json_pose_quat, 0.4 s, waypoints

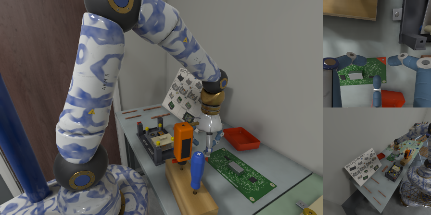R 440 -62 73, -1 1 -100, 70 71 0, 46, tips 0 -31 133, 27 16 133, -27 15 133. Base. Camera 38 -328 437, 56 73 -40, 79 -61 0
{"arm": {"position": [0.440, -0.062, 0.073], "rotation": [0.004, -0.378, -0.926, -0.003], "gripper": 0.046, "thumb": [0.000, -0.031, 0.133], "index": [0.027, 0.016, 0.133], "middle": [-0.027, 0.015, 0.133]}, "base": [0.000, 0.000, 0.000]}

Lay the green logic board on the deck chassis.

{"arm": {"position": [0.493, -0.144, 0.045], "rotation": [-0.001, -0.145, -0.989, 0.000], "gripper": 0.045}}
